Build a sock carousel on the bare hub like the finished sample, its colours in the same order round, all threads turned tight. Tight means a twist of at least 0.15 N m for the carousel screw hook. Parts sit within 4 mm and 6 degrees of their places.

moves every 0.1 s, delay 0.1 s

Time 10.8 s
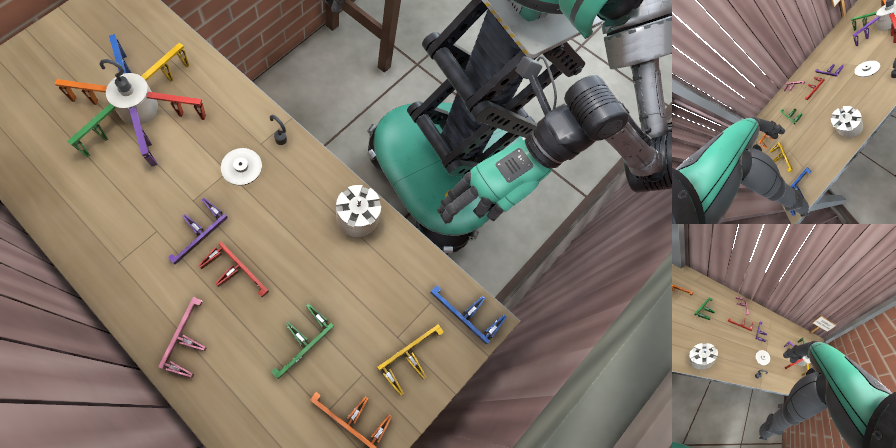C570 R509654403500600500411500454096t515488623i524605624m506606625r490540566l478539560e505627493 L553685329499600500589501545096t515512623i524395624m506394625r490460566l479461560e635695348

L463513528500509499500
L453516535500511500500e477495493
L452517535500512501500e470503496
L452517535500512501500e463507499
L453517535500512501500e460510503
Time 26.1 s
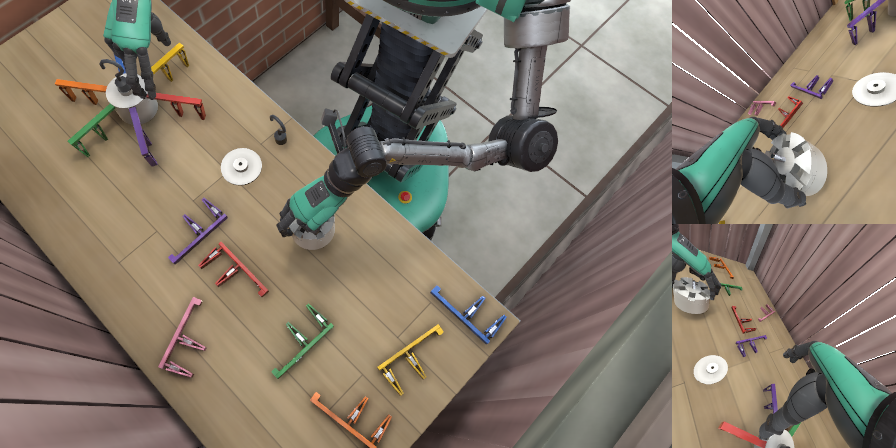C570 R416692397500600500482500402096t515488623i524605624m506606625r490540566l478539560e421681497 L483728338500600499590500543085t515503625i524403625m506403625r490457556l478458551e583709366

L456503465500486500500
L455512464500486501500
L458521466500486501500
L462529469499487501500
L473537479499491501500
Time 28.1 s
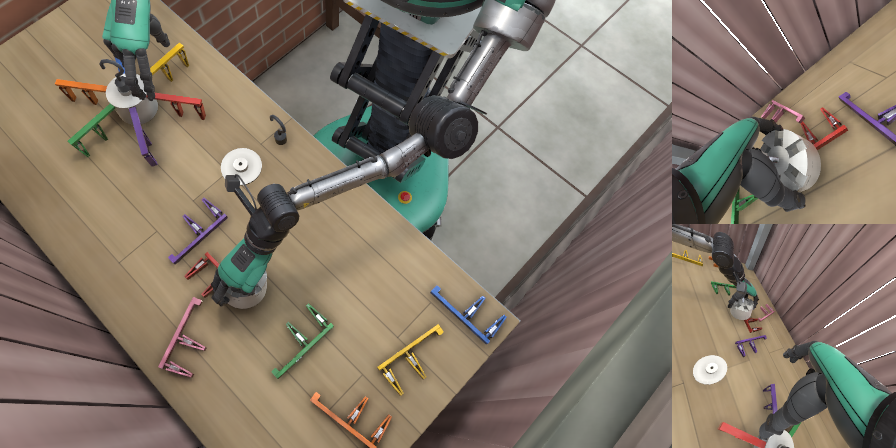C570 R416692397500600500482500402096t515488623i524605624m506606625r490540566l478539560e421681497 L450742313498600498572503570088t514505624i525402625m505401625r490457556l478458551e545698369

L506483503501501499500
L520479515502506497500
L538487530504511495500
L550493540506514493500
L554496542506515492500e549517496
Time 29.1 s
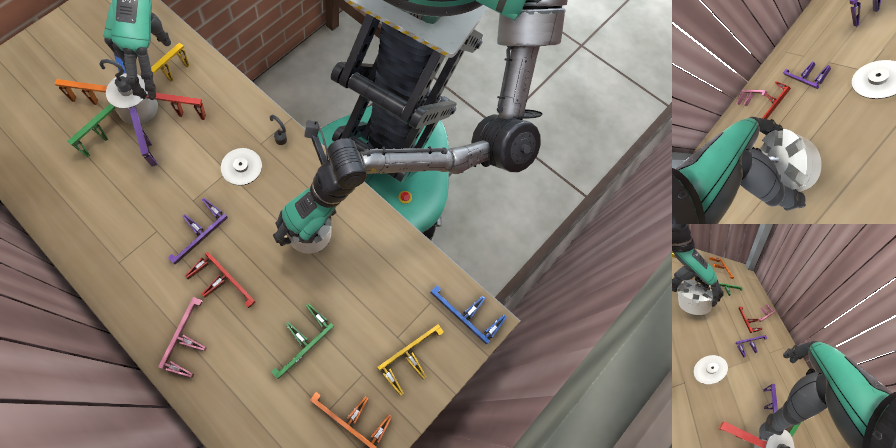C570 R416692397500600500482500402096t515488623i524605624m506606625r490540566l478539560e421681497 L484737339514599506589485543088t514504624i525401625m505400625r490457556l478458551e578710366

hold
L500501500
hold
L500500500t500467500i498520502
L499504500499501499500
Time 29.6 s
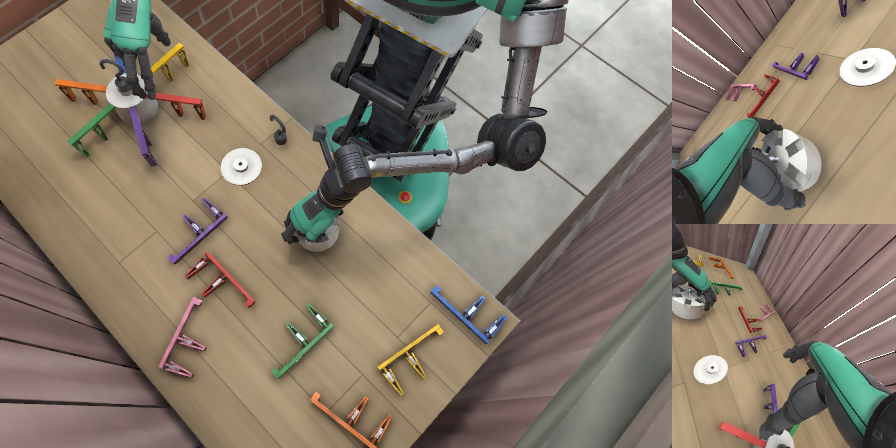C570 R416692397500600500482500402096t515488623i524605624m506606625r490540566l478539560e421680497 L486742341516598508589483541088t514504624i525401625m505400625r490457556l478458551e580711368

L498509499497502499500
L498509499
L499506500
L500503501
hold
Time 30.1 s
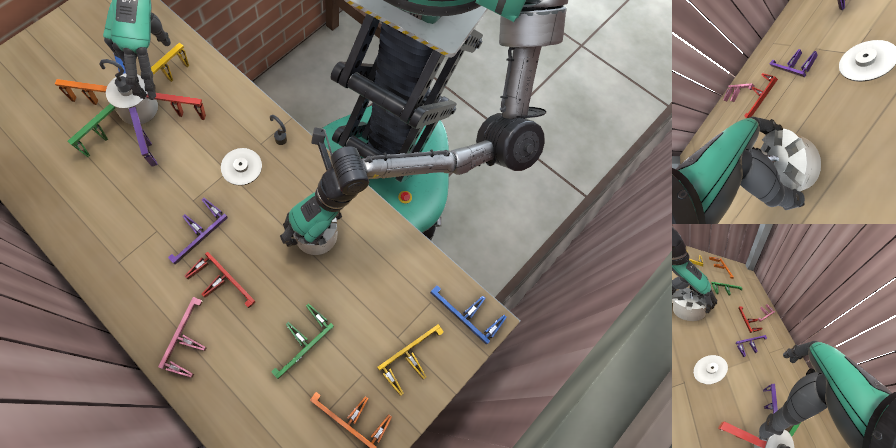C570 R416692397500600500482500402096t515488623i524605624m506606625r490540566l478539560e421680497 L486745340516599505590483540088t513503624i525401625m505400625r490457556l478458551e579711368

hold
L500502500
Lt500477502i499516502m501515500
Lt500492501i500505501m500505500
Lt500501500i500499500m500499500
Li500498500m500499500
Lt500501500i500498500m500499500
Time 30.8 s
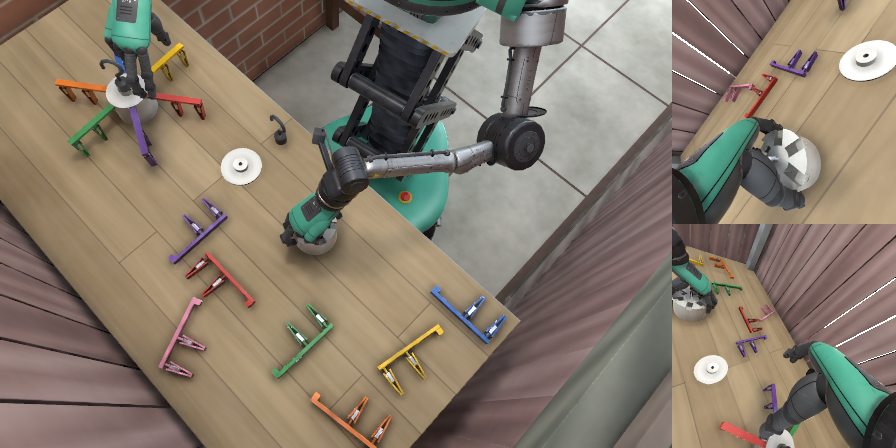C570 R416692397500600500482500402096t515488623i524605624m506606625r490540566l478539560e421681497 L486745340516599505590484540092t513505624i525399625m505398625r490457556l478458551e580712368

Lt500501500i500498500m500498500
R500500500 Lt501505500i499499500m500495500r500501501l500501501
Lt502508499i499498500r500500503
Li498498500m501498501r500501505l501502505
Lt503503499i499497499m501500500r500503505l501501504
Li499499499r500502506l501502504
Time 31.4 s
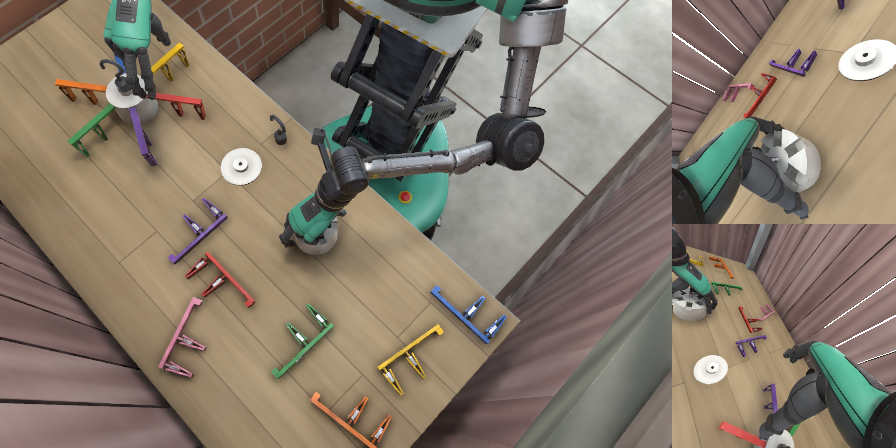C570 R416692397500600500482500402096t515488623i524605624m506606625r490540566l478539560e421681497 L486745340516598505590483540096t514515622i524393624m506393625r490458560l478460554e579711368

Lt502499500i499501500r500500504l501502503
Lt502498500r500499504l501501503
L501501500t502497501r500500504
Lt502497501
Lt500496501i501497499l500499501
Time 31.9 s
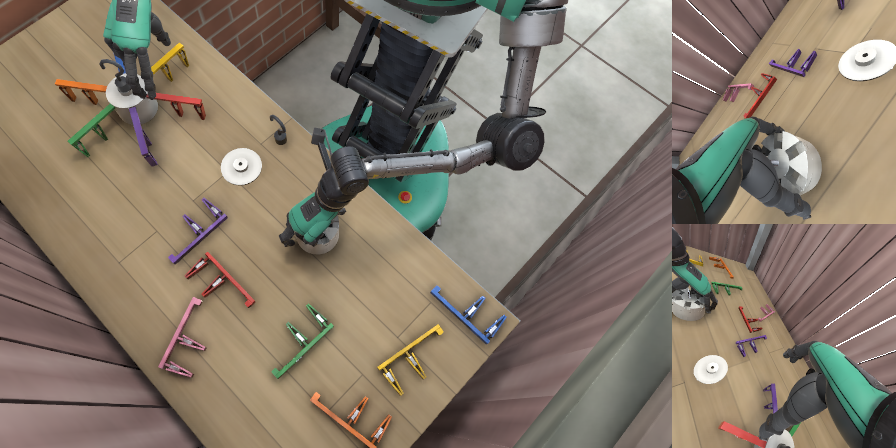C570 R416692397500600500482500402096t515488623i524605624m506606625r490540566l478539560e421681497 L486745340516599505590483540096t517516621i523396625m506394625r490459566l479462558e579712368

hold
Lt499494502i501497499
Lt498494502
Lt500494502r500501500
Lt499494502r500501499
Lt503495501
Lt500495501i500501500
Lt502495501r500500499
Lt499496501i500501501
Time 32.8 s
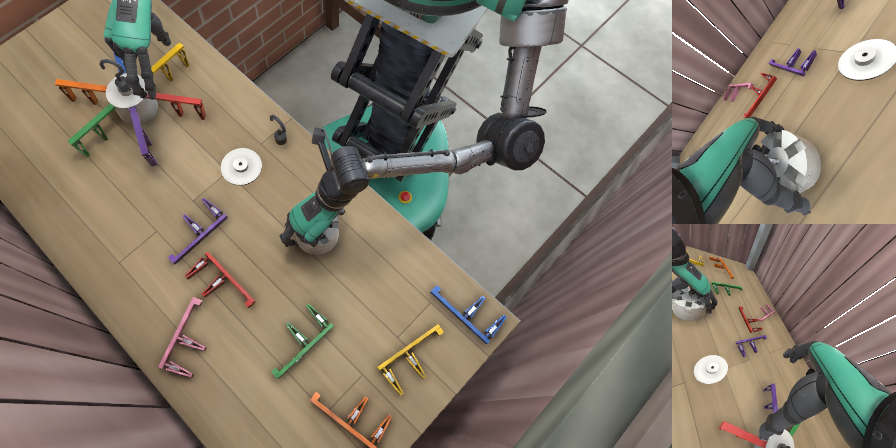C570 R416692397500600500482500402096t515488623i524605624m506606625r490540566l478539560e421681497 L486745340517598505590483540096t518512622i524393624m506394625r490460567l479461559e579711368

Lt501497500
Lt498497501r500499499
Lt500497501i500502501
Lt500497501
Lt499496501
Lt501496501i500502500
Li500502500
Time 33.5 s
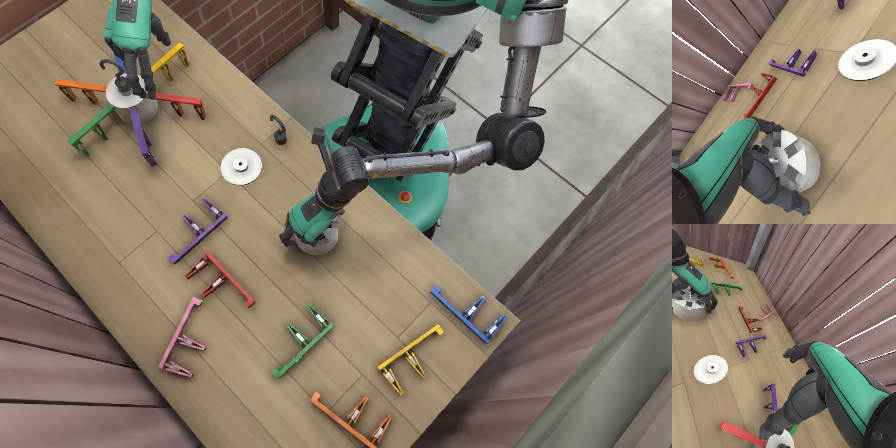C570 R416692397500600500482500402096t515488623i524605624m506606625r490540566l478539560e421681497 L486745340517598505590483540096t518512622i524393624m506394625r490460566l479461559e579711368

Lt500496501i500502500
Lt498496501i500499500
Lt496496501
Lt501497501
Lt501497501
Lt501497501
hold
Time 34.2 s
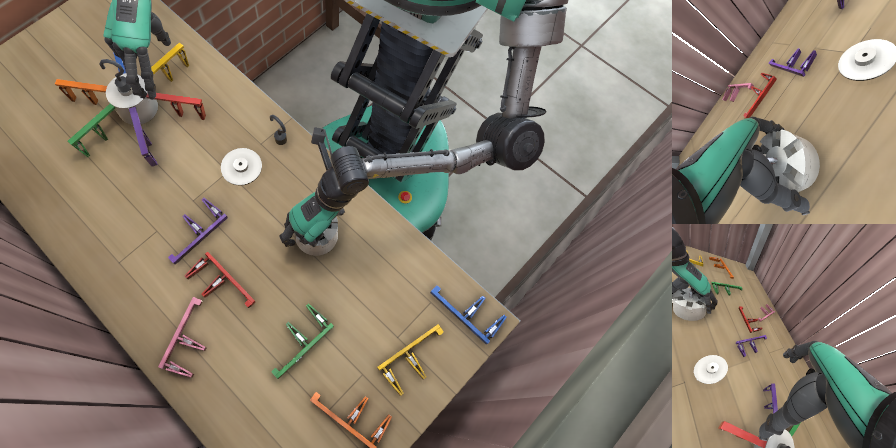C570 R416692397500600500482500402096t515488623i524605624m506606625r490540566l478539560e421681497 L486745340517598505590483540096t518512621i524394624m506394625r490460566l479461559e579711368

Lt499496501
Lt497496501r500500501
Lt501497501
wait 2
Lt500497501i500501500
hold
Lt497496501
Lt502497501
Lt502497501i500499500r500501499
Lt502497501
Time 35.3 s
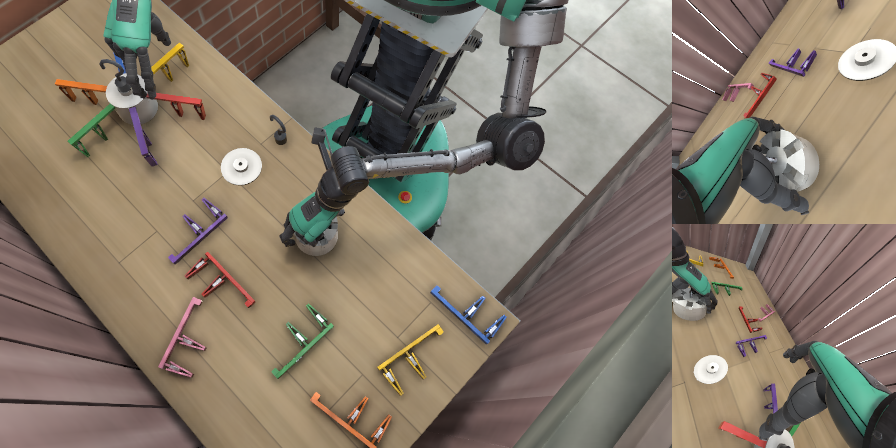C570 R416692397500600500482500402096t515488623i524605624m506606625r490540566l478539560e421681497 L486745340517598505590483540096t517511622i524395624m506394625r490460567l479461559e579711368

Lt500497501
Lt499497501
Lt497497501
Lt502497501r500499500
L500499500t502497501i500502500
L500487500t501497501
L499473500
L499465500t498501501
L500463500t498503501i500499501
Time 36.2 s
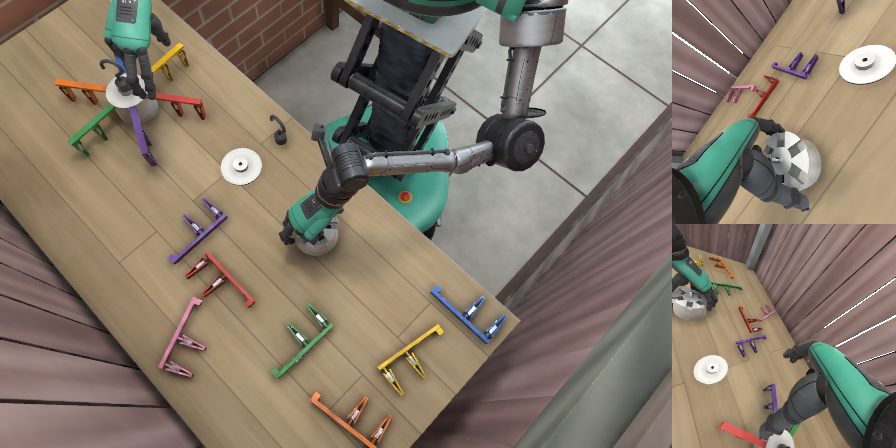C570 R416692397500600500482500402096t515488623i524605624m506606625r490540566l478539560e421681497 L486740340517598505590483540096t518509622i524395624m506394625r490460566l479461559e579710367

L500464500t497503500
L500466500t501503499
L500479500t499501499
L500492500
L500499500
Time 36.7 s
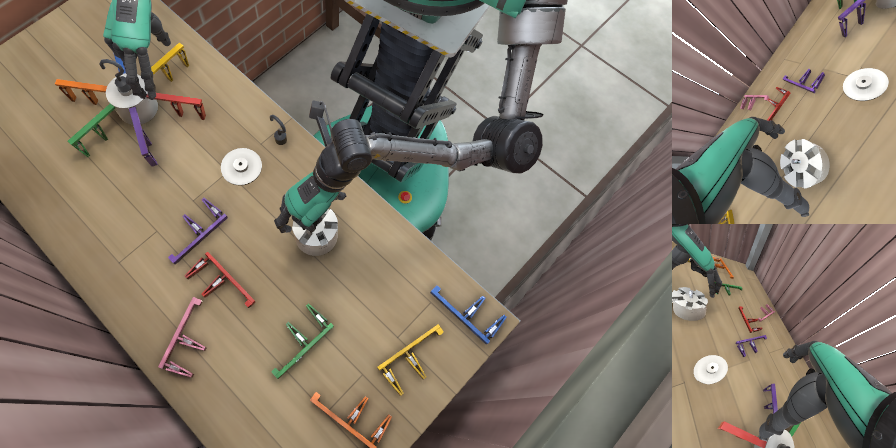C570 R416692397500600500482500402096t515488623i524605624m506606625r490540566l478539560e421680497 L486724340516599505590483540096t516513622i524394624m506394625r490460566l479461559e575705363

Lt500500501
hold
hold
hold
L487496492499500504500t500495501i500506501m500504500
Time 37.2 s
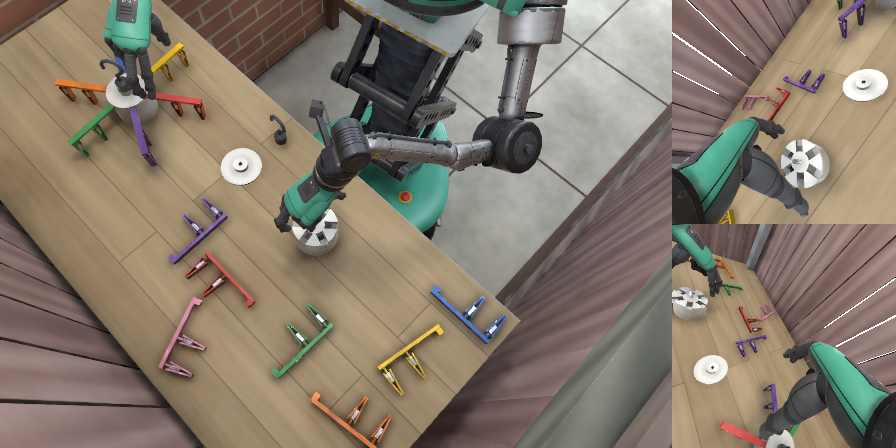C570 R416692397500600500482500402096t515488623i524605624m506606625r490540566l478539560e421681497 L486723340517598505590483540096t515512623i524394624m506394625r490460566l479461559e575705363

L473492483497500509500t500489501i500512501m500509500
L466490479496500511500t500485502i500515501m500513501
L468491481496500511500t500488501i500512500m500513500
L479494488i500512500m500512500
L493498495499500503500i500511500m500512500
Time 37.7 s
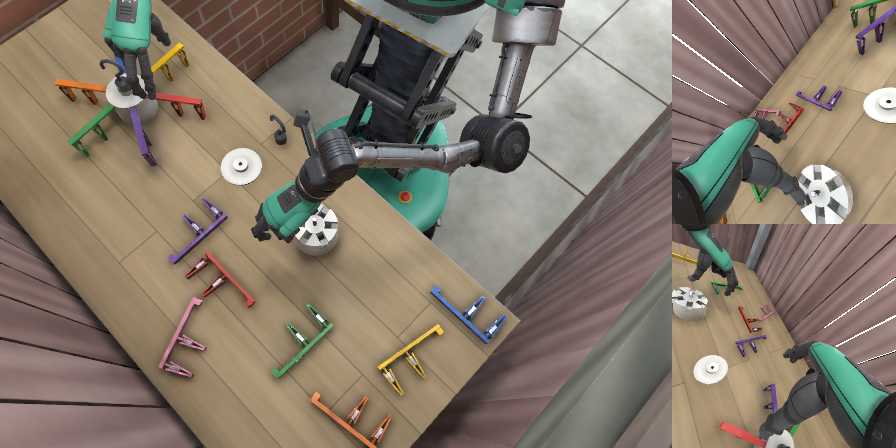C570 R416692397500600500482500402096t515488623i524605624m506606625r490540566l478539560e421681497 L473720333504600501591496540075t515499626i524410626m506406625r490460566l479461559e568704363

L500500499t500499498i500512500m500512500
Lt500493499i500511500m500512500
Lt500490500i500505500m500511500
Lt500489500i500504500m500505500
Lt500489500m500504500
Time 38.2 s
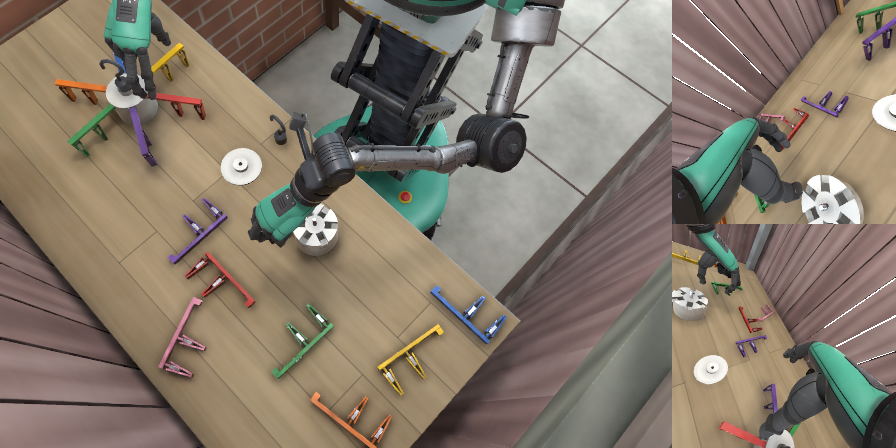C570 R416692397500600500482500402096t515488623i524605624m506606625r490540566l478539560e421681497 L471720331501600500591499540050t515490624i524426625m506425625r490460566l479461559e567703363

Lt500498500i500504500
Lt500501500i500501500m500501500 B501500497
Lt500497500 B502500484
Lt500489498i500503499m500504499r500500499 B505500466
Lt500498500i500499500m501500500r500500501 B507500452
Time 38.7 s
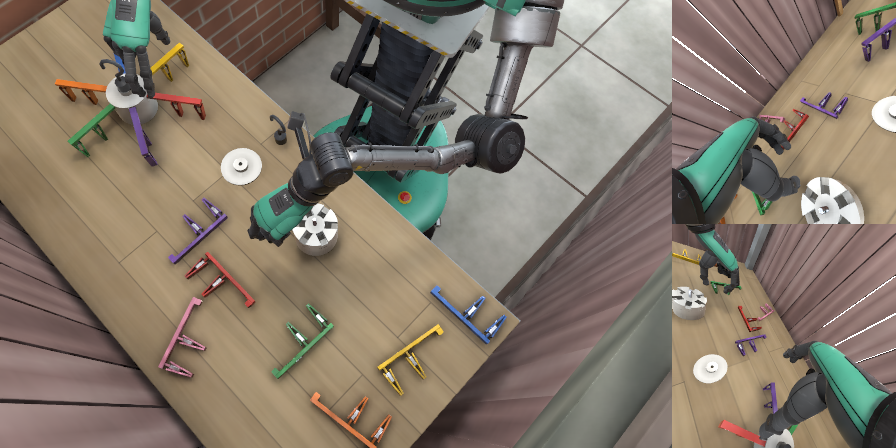C570 R415692399500600500480500402096t515488623i524605624m506606625r490540566l478539560e422681499 L469720332501600500592499539040t515483625i524429626m506428625r490460566l479461559e566703362

Lt500499500m500499500 B508500448
Lr500500501 B507500454
B504500470
hold
hold
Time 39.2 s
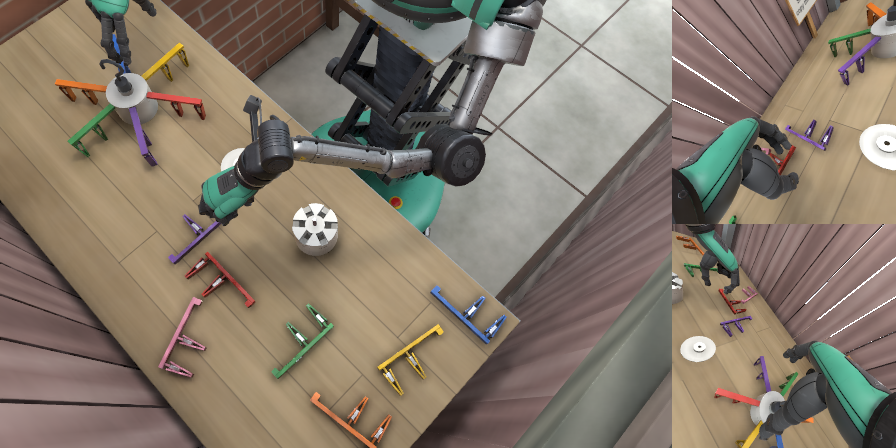C570 R405693416500600500465500406096t515488623i524605624m506606625r490540566l478539560e427680514 L448720342501600500597499524036t515479624i524428625m506428625r490460567l479461559e548703357

hold
hold
hold
hold
hold
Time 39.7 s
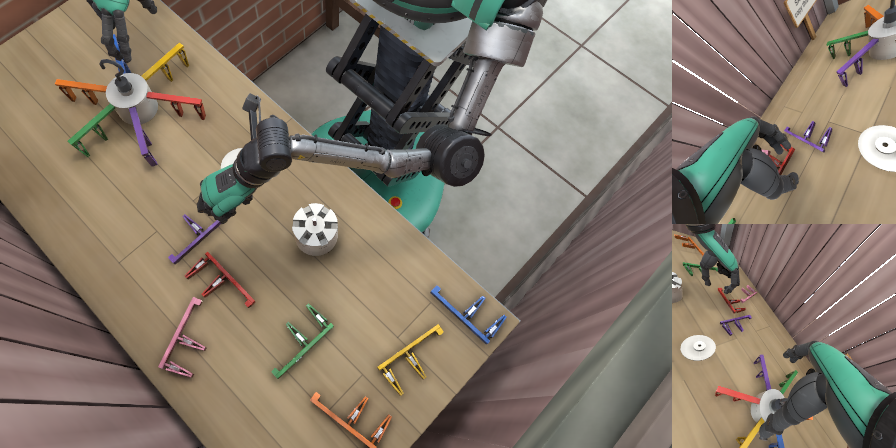C570 R405692417500600500465500406096t515488623i524605624m506606625r490540566l478539560e428681514 L448720343501600500597499524036t515479624i524428625m506428625r490460567l479461559e548703357

hold
L501509480500491500500
L501520461500482500500
L501525451500477501500
L501525451499477501500
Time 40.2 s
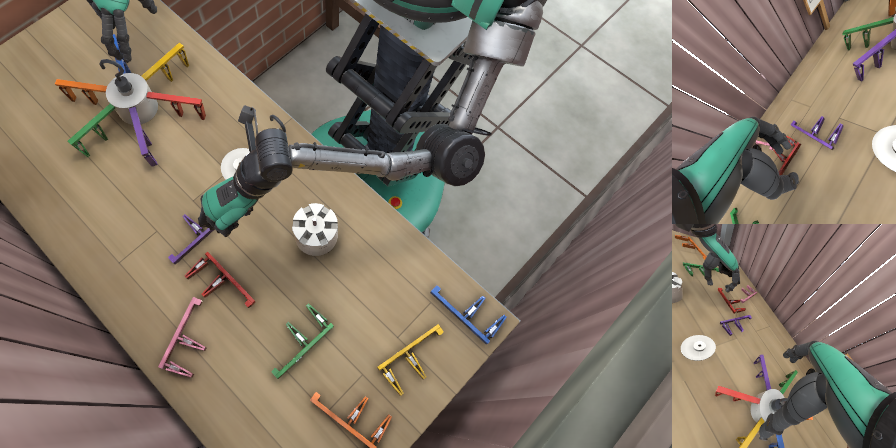C570 R405692417500600500465500406096t515488623i524605624m506606625r490540566l478539560e428681514 L448724335501600500594499535036t515479624i524428625m506428625r490460567l479461559e548704357

L502524450499477501500
L502525453499477501500
L501529466499483501500
L500531480499490500500
L500521491
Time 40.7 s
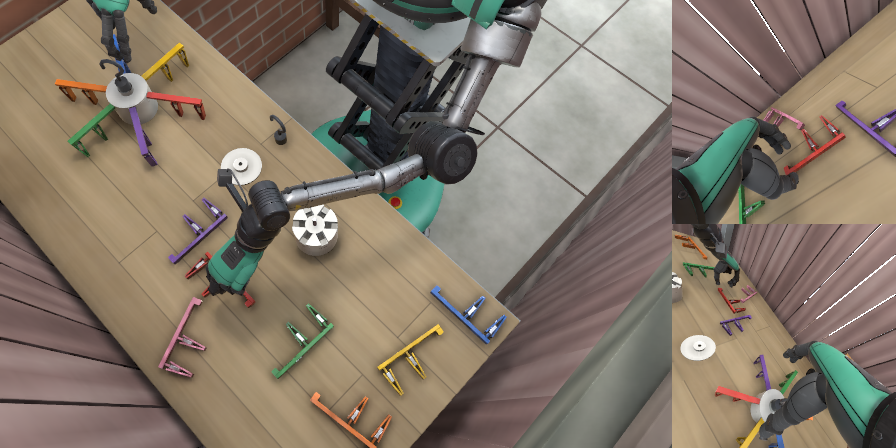C570 R405692417500600500465500406096t515488623i524605624m506606625r490540566l478539560e428681514 L448737312500600501574499567036t515479624i524428625m506428625r490460567l479461559e545703358

hold
L501500500
hold
L500501500t500497500i500503500m500503500
L499509500t500494500i500505500m500505500
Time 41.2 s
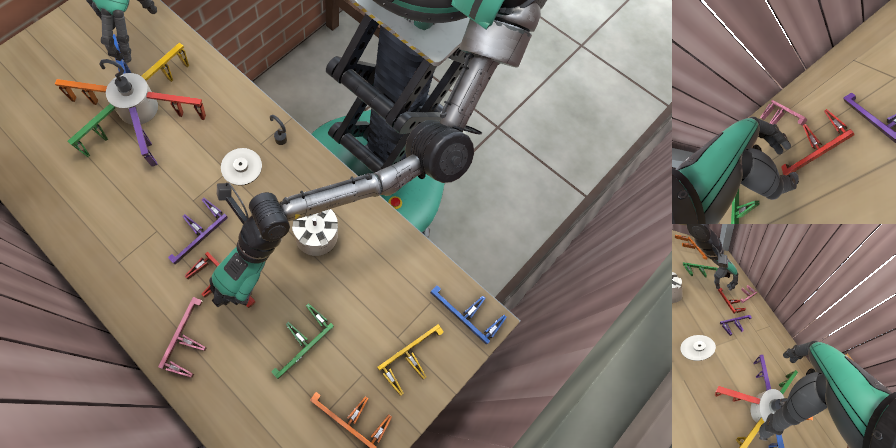C570 R405692417500600500465500406096t515488623i524605624m506606625r490540566l478539560e428681514 L448743310500600500571500570036t515479624i524428625m506428625r490460567l479461559e544703359

L499517500i500505500
L499520501t500495500i500504500m500504500
L500517501499500501500t500493498i500504499m500503499r500500499
L500513501t500499500i500501500m500502500
L500510500t500495499i500503499m500503499
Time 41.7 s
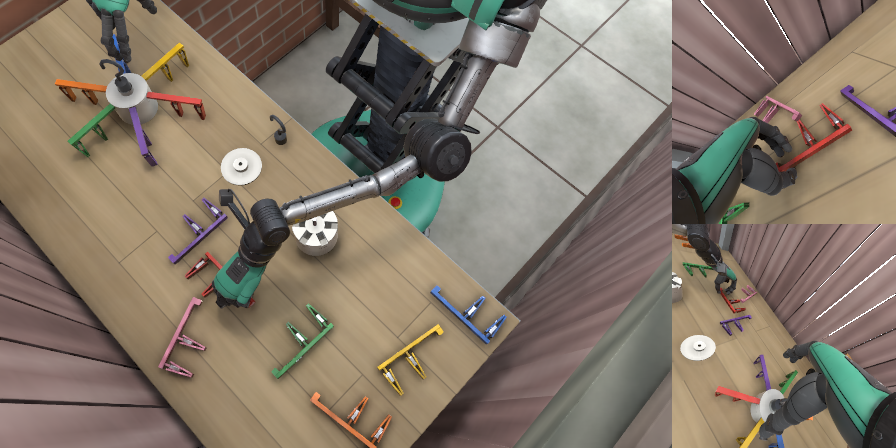C570 R405692417500600500465500406096t515488623i524605624m506606625r490540566l478539560e428681514 L448750310500600500571500570022t515471624i524434625m506434625r490460566l479461559e543705361

Lt501489497i499506498m500505498r500500497l500500498
L500501500t500502500i500499500m500500501r500500501l500500501
Li500497501m500498501r500500501l500500501
Lt499508502
Lt500496501i498505500m498506500
